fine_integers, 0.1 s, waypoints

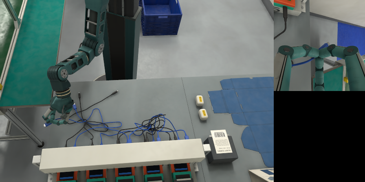R 580 -39 140, 60 -30 -74, -7 -94 33, 1, tips 0 -8 137, 6 3 136, -11 6 136. Base. Camera 838 427 1086, -50 -15 -85, -35 94 4
58033,-3918,14013,26515,610,8962,144,0,-806,13676,568,328,13598,-1077,622,13605,0,0,0

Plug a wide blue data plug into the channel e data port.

57515,-761,15688,26391,4559,9883,0,0,-200,13266,-132,-72,13086,-380,223,13094,40,1,0
